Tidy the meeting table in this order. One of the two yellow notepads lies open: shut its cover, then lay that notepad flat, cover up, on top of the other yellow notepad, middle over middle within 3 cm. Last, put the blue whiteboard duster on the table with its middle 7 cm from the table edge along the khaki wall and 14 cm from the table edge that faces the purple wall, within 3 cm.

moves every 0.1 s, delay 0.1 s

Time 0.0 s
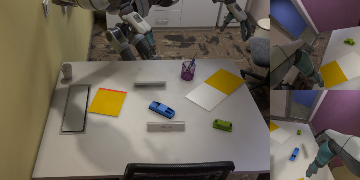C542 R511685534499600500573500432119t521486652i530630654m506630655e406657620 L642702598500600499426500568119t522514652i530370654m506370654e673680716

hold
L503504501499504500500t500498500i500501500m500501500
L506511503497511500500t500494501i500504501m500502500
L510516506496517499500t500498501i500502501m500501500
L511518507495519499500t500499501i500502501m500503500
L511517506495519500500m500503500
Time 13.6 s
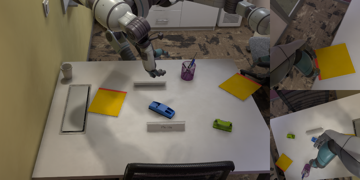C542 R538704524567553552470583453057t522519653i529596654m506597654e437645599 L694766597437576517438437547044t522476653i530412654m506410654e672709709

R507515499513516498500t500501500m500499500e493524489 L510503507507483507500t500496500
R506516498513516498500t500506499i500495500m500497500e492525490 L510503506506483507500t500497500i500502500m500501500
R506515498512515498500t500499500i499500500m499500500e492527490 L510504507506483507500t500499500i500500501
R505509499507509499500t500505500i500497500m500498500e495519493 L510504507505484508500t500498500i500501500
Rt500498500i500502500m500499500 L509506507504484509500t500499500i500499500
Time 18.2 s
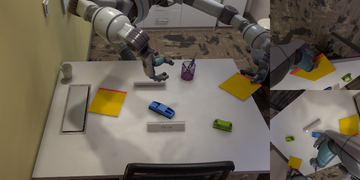C542 R543711523581541542464591481049t521524653i530593654m506593654e433658594 L691787593425508434494400494000t522452653i530431654m506431655e675740729

Li499517493m501511495
L499488500
L498468499
L492453496499500501500
L482451490498501503500e506481501
L473458484497502504500
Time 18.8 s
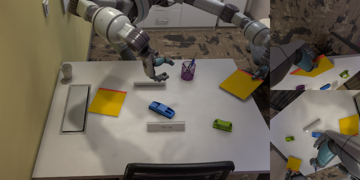C542 R543711523581541542464591481049t521524653i530593654m506593654e433658594 L690777592426508434494400495000t522452653i530433654m506432655e677736731

L467463480497503505500
L464468479496503506500
L462469478495503507500
L460472478495503507500
L459473477495504507500e494500484
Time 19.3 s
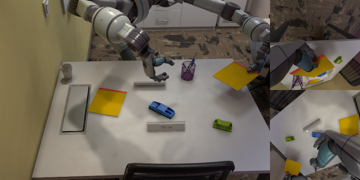C542 R543711523581541542464591481049t521524653i530593654m506593654e433658594 L673758583423498437502400500000t522452653i530433654m506432655e676733727

L458475476496504507500
L459476475495503507500
L457479476495503507500
L456481475495503507500e489508479
L455484474495503507500e488507477
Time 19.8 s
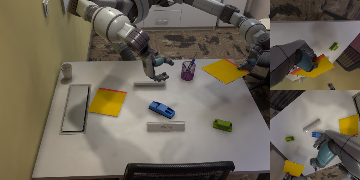C542 R543711523581541542464591481049t521524653i530593654m506593654e433658594 L652745572420484442514401508000t522452653i530433654m506432655e673734718

L455487474495503507500e486509476
L454490474495503508500e484512475
L453492473495503508500e481514473
L453496473495503508500e479515472
L452498473495503508500e476516471
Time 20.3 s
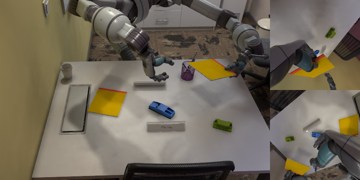C542 R543711523581541542464591481049t521524653i530593654m506593654e433658594 L629738559420470449526405515000t522452653i530433654m506432655e665738705

L452499473495503508500e474516471
L452500473495503507500e471516470
L452502473495503507500e469516470
L452501472495503508500e466515469
L462502478496502507500e472512476
